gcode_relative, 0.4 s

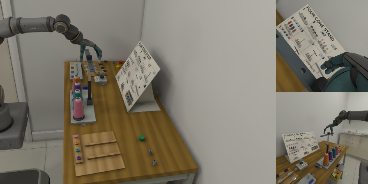R 503 109 279, 11 2 -99, 98 17 11, 76, tips 13 -5 105, 18 83 105, 3 83 105. Base. Camera 414 -1036 780, 25 82 -51, 97 -24 10

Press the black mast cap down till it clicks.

G91 G1 X9.1 Y2.0 Z-23.3 A1.5 B-10.5 C-5.8 S75.8
